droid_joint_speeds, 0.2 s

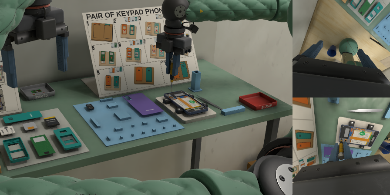R joints 115 59 -104 117 -75 91 -33, 669 -286 107, 0 0 -100, -100 0 0, 15. L joints 119 65 -83 120 -61 112 -118, 550 328 302, 0 0 -100, 0 -100 0, 110. Torso joints 489. Camera -111 798 604, 58 -71 -41, -77 -64 3

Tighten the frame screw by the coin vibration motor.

[-0.01, 0.03, 0.10, 0.17, 0.05, 0.06, -0.84, 1.00, 0.00, 0.01, 0.00, 0.01, 0.00, 0.00, 0.00, 0.00, 0.003]
